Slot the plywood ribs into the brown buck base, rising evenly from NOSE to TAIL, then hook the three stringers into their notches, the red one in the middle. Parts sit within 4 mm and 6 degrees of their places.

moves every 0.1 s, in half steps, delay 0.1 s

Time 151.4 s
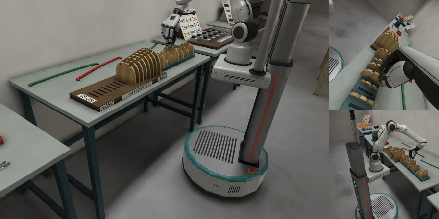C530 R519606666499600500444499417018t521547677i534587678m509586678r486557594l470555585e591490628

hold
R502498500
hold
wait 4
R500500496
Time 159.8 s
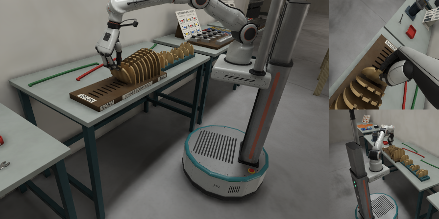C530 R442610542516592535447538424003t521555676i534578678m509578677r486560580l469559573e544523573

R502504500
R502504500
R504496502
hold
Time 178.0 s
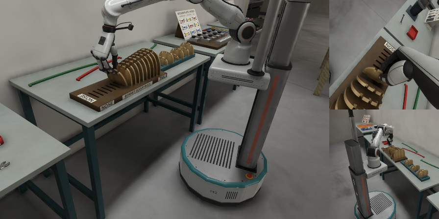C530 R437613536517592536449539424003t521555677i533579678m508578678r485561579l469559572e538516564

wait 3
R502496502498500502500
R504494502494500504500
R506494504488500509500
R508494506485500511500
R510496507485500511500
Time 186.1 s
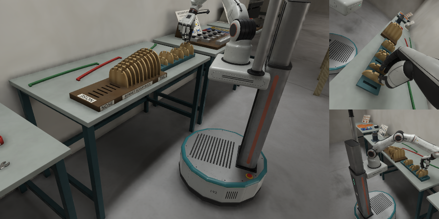C530 R552610715500600500443500418018t522547677i533586678m509586678r486557594l469555585e593513651

hold
hold
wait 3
R500498496
hold
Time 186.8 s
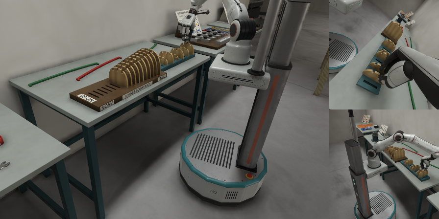C530 R552611716501600501443501418018t522547677i533586678m509586678r486557594l469555585e593512651

R498496496
hold
hold
R502514498498498502500
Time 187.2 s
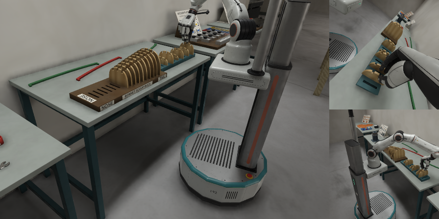C530 R552610715501600501443501418018t522547677i533586678m509586678r486557594l469555585e593512651

R502528496498498504500t500503500i500498500m500497500
R500530496t500505500i500495500m500495500
R500520498t500505500
R500510498t500505500i500495500m500495500
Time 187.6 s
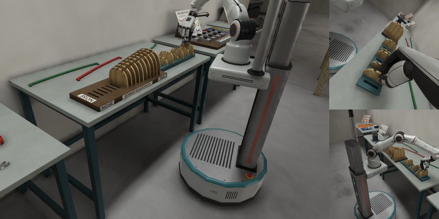C530 R552615715499600500444499417014t522549677i533584678m509584678r486557594l469555585e593515652

Rt500505500i500495500m500495500
Rt500505500i500495500m500495500
Rt500501500i500499500m500499500
Rt500507497i500498498m500498498r500500499l501500499
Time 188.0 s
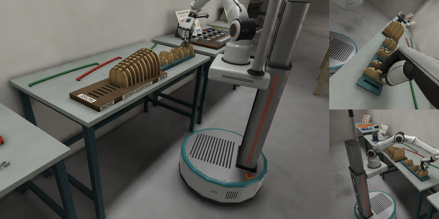C530 R552617715499600500444499417005t522553678i534579679m509579679r486557594l469555585e593515653

Rt501513495i499496498m500496497r500500496l501501496
R502496498t501516494i499493497m500493496
R502484498i498493498r500500496l501501496
R500468498r500500496l501501496
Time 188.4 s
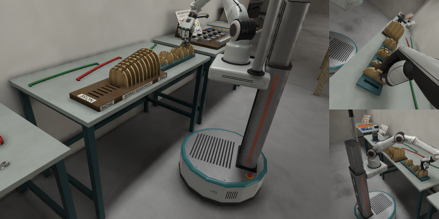C530 R552617715499600500444499417003t522555676i534579678m509579678r486557590l470556581e593515653

R500452498t501513496r500500496
R500442496r500501496l500501497
R500432494r500501496l500501497
R497426490
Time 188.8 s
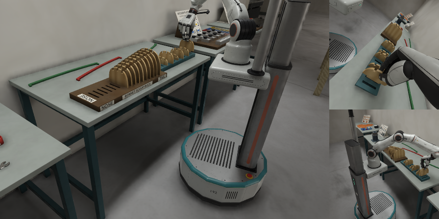C530 R552608715499600500444500417003t522555676i533579678m509579677r486557586l470557578e593512651

R487434477r500501496l500501497
R476444459
R461456438r499501497l500501497
R450464423500500500500r499502498
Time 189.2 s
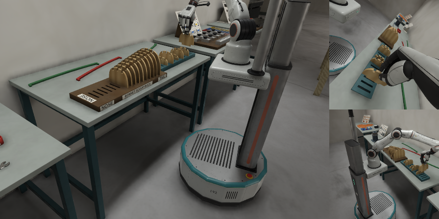C530 R549594710499600501444500417003t522555676i533579678m509579677r486558581l469559574e593504645

R445472415
R443476411500500500500
R443478411
R443478409
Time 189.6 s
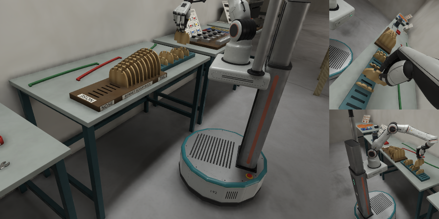C530 R535587690500600502444501417003t522555676i533579678m509579677r486560579l469559572e590490628

R443478409
R443478411500500500500
R443478413
R443478409
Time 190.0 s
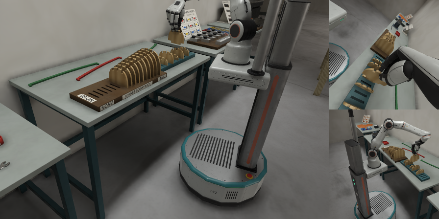C530 R524583673500600503444502417003t522555676i533579678m509579677r486560579l469559572e589485618

R443478409
R443478411
R441478411500500502500
R441478411
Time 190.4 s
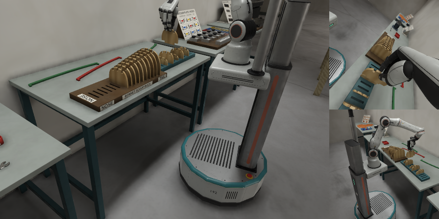C530 R512578653501600503444503417002t522555676i533579678m509579677r486560579l469559572e589480608

R443476411
R443478411
R443478411
R443478415500500502500
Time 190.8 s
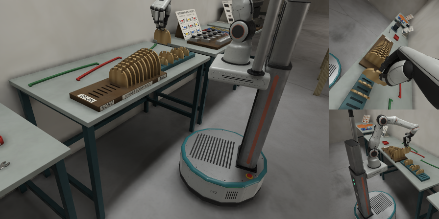C530 R497574631501600504444504417002t522555676i533579678m509579677r486560579l469559572e589478598

R443476413
R443480413
R441484411
R441488411500500500500
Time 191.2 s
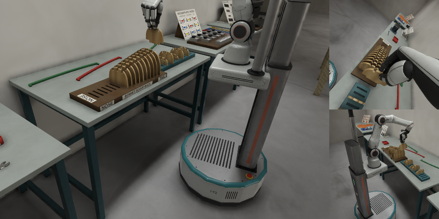C530 R484569612501600504444504417003t522555676i533579678m509579677r486560579l469559572e586478593

R441496411
R443504413
R443510415
R443514415
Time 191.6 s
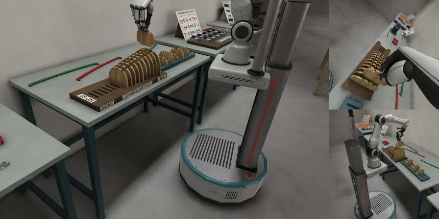C530 R473569594503600505445506417003t522555676i533579678m509579677r486560579l469559572e581479590

R443516411
R443518413500502502500
R443518413
R445520415500500504500
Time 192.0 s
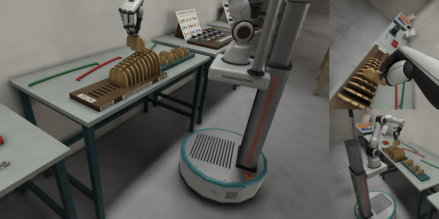C530 R460573574503600505444506417003t522555676i533579678m509579677r486560579l469559572e572483586

R443520415
R443520415
R441522415500500502500
R443524417
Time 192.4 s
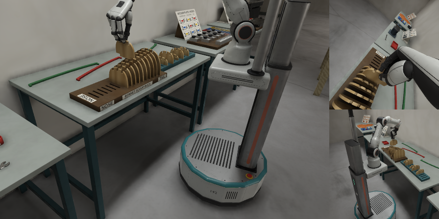C530 R448578555503600506444506417003t522555676i533579678m509579677r486560579l469559572e561489580

R450530423500500502500
R456538434502500502500
R469550454502500502500
R482558473504500502500
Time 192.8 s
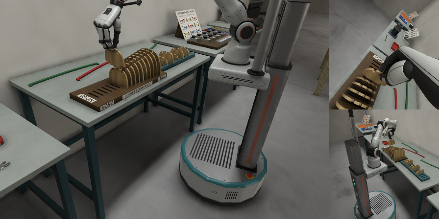C530 R437585538504600508445509417003t522555676i533579678m509579677r486560579l469559572e550499573

R491570486508502500500
R496576494512502495500
R496568492518500493500
R495550488524500491500
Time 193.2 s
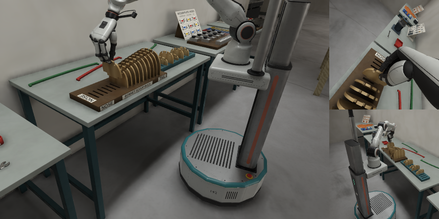C530 R434600533507599514444516418003t522555676i533579678m509579677r486560579l469559572e543507569

R495536486524502491500
R495530488522502493500
R496522492516500495500
R498514494512500497500
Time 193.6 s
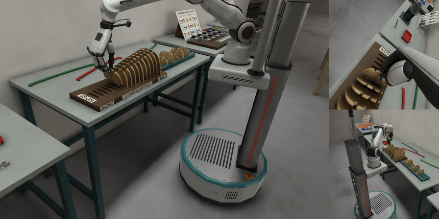C530 R433610531515594530446533423003t522555676i533579678m509579677r486560579l469559572e537518563

hold
R504498500502500500500
hold
hold
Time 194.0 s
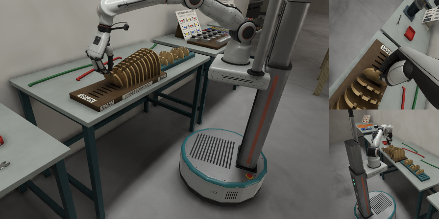C530 R433612530517592535446538425003t522555676i533579678m509579677r486560579l469559572e535523561

hold
R502498502
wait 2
R504498504
hold
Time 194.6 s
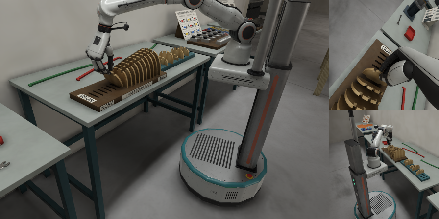C530 R433612530517592535446538425003t522555676i533579678m509579677r486560579l469559572e535523561

hold
hold
R504496502
R506496504498498500500
R506498504496498502500
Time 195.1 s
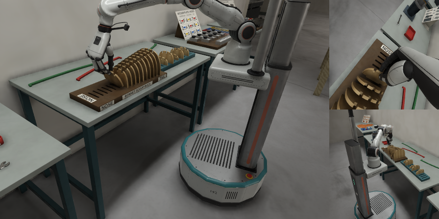C530 R433612531516592535446538425003t522555676i533579678m509579677r486560579l469559572e535522561

R504502502496500502500
R504504500t502513496m499494498r500501500
R502506500
R502504500
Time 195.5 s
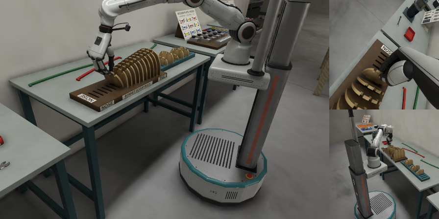C530 R433613531515593533446536424002t522555676i533579678m509579678r486560579l469559572e536521562

R504506500
R504506500
R502496502
hold
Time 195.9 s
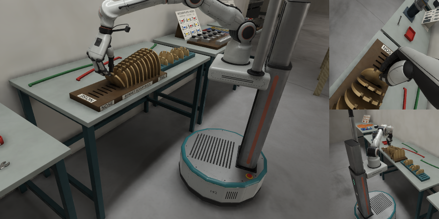C530 R433614531516593533446536424002t522555676i533579678m509579678r486561580l469559572e536521562

hold
hold
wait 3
R504496502496500502500
R504494502492500506500
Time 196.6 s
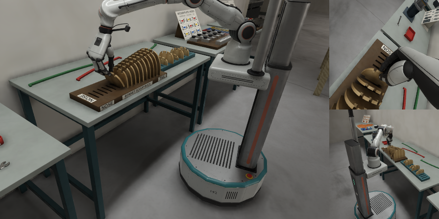C530 R433614531516593533446536424003t522555676i533579678m509579678r486561580l469559572e536521562

R506494506488500509500
R510494507485500511500
R513496509485500511500
R513496511487500511500
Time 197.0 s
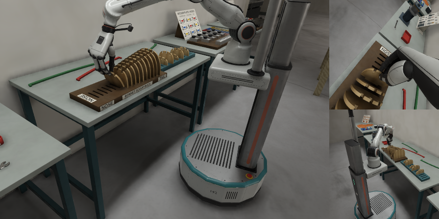C530 R434613531510596525445527421002t522555676i533579678m509579678r486561580l469559572e539514565

R513500509488500509500
R515500511488500507500t503512496i499493497m499492496
R515502511488498505500
R515504511488498503500
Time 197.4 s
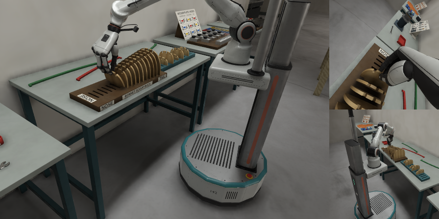C530 R435613533503599516443515419002t521555676i533579678m509579678r486561580l469559572e543507568

R513504511488500503500
R511506513488500503500
R507508514490498501500
R505510516490498499500
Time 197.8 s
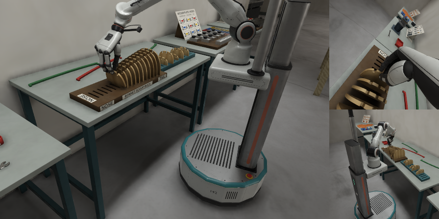C530 R437612535500600508443507418002t521556676i533579678m508579678r486561580l469559572e545504571

R503514516490500497500
R503516516492500498500
R502498500502500502500
Rt500510497i498491497
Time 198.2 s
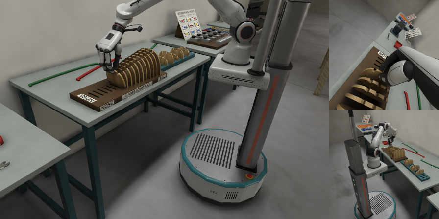C530 R437613537500600502444501417002t524556676i534580678m508579678r486561580l469559572e545504574

hold
hold
hold
hold
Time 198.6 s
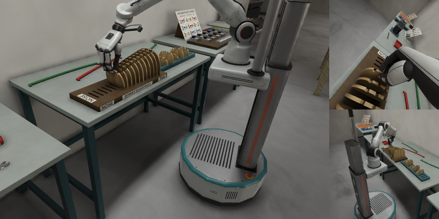C530 R437612536500600503444503417002t523555676i533579678m508579678r486561580l469559572e545504573

R502486500
R502474500
R498474496506500498500t499512497m500494497
R496484492512500493500
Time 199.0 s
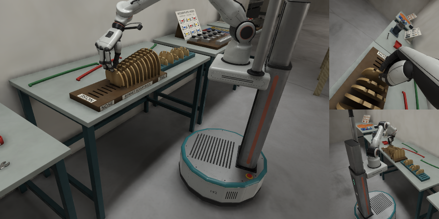C530 R437609536500600505444504417002t523555676i533579678m508578678r486561580l469559572e546503573

R493494486518500491500
R489498485521500489500
R489500485525502489500
R489502483526502491500t499513495i499494498
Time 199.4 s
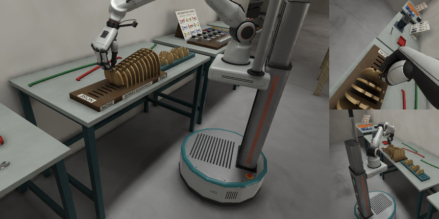C530 R435609533508598518445519419002t523555677i533578678m508578678r486561580l469559572e543508569

R491500484524500491500
R491500488520500493500
R494500492514500495500
R498500496510500497500
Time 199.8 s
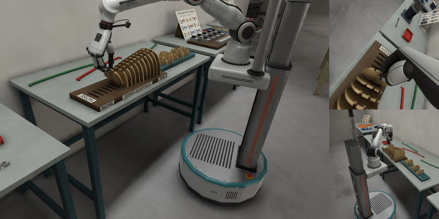C530 R433609531515593533446536424002t523555676i533579678m508578678r486561580l469559572e537518562

hold
R502498498
R502496500500500500500
Rt498512496
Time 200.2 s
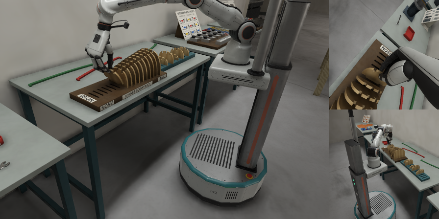C530 R432610530516592536446538425002t523555676i533579678m508578678r486561580l469559572e535522561

hold
hold
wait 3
R504496500
hold
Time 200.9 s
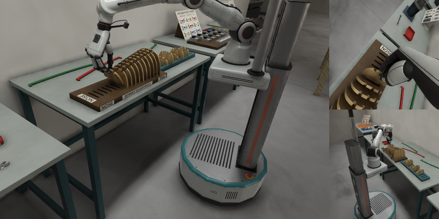C530 R432609530516592536446539425002t522555676i533579678m508578678r486561580l469559572e535522560

hold
hold
R502500502498500500500
R504504504496498502500
R506506504494498502500
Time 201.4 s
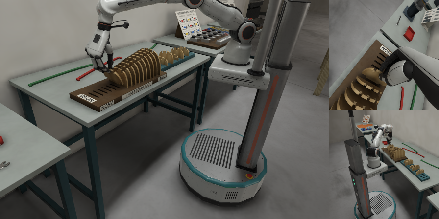C530 R433610531515593535447537424002t522555676i533579678m508578678r486561580l469559572e536521561

R506506504492500502500
R506508504494500502500
R504506502
R502504500t497512496
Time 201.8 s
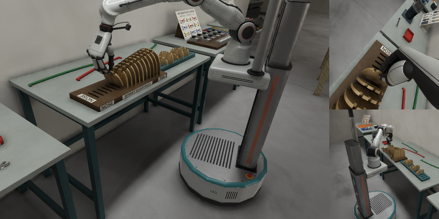C530 R433612531514594531446534423002t522555676i533579678m508578678r486561580l469559572e537519562

R502504500
R502504502
R502504502
R504504502
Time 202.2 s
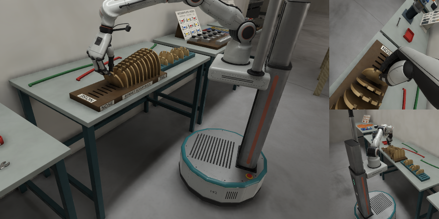C530 R433614531514594531446534423002t522555676i533578678m508578678r486561580l469559572e536520562

R504504502
R502496502
R504496502
hold
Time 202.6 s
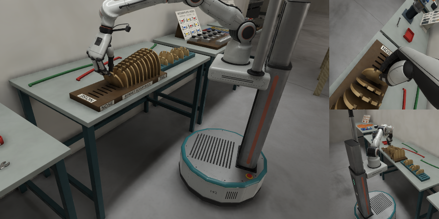C530 R433614531514594531446534423002t521555676i533578678m508579678r486561580l469559572e536520562

hold
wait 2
R504498500498500502500
R504496502496500504500
R506496506492500506500
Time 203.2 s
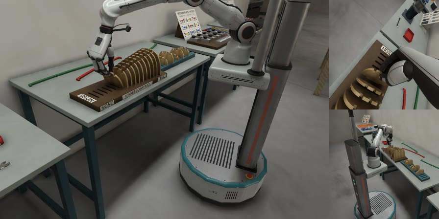C530 R433614531513594531446533423002t521555676i533578678m508579678r486561580l469559572e537519562

R506496506486500509500
R508496508483500511500
R513496509485500511500
R515494509488500509500
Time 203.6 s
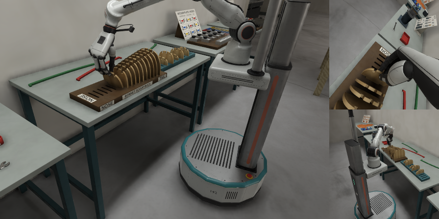C530 R433614531508597522444523420002t521555676i533578678m508579678r486561580l469559572e540512566

R513496509488500507500
R513498509488500507500
R513498511488500505500
R513500511488500503500
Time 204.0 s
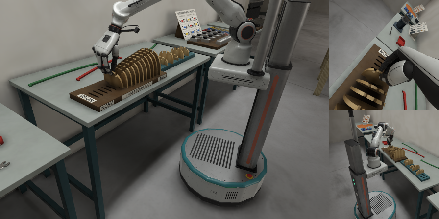C530 R435613533501599514443512419002t521555676i533578678m508579678r486561580l469559572e544506569

R511502511488500503500
R509504512490500501500
R507506514490498499500
R505506514490498499500
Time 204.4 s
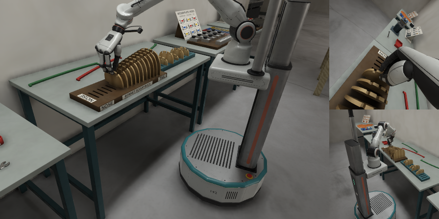C530 R437613535499600506443504418002t521555676i533578678m508579678r486561580l469559572e545504572

R505506512490498499500
R503506512492500498500
R503508512492500500500
R502508508
